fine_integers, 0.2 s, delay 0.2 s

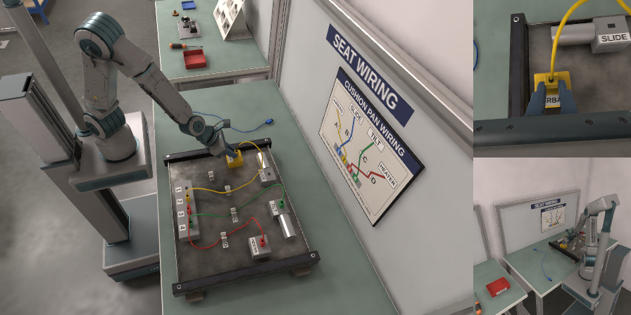R 499 -194 105, 61 -4 -79, -5 -100 0, 18. Base. Camera 324 -874 918, 17 62 -77, 96 -27 0
49859,-19379,10545,29519,-789,10110,1791,0,0,0

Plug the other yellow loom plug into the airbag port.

49959,-19400,10539,29520,-788,10085,3591,-4,-8,0
